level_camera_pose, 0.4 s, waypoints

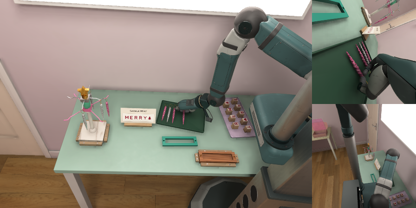R 198 864 783, 2 91 41, -99 -5 14, 0, tips 17 35 106, 18 57 108, 7 43 67. Base. Camera 872, 4 72 69, 100 -6 0
R549716446502591541401495514000t500500500i500500500m500500500 B500500500

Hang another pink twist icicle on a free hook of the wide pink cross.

R551716446505592539401499515000t500502499i500498499
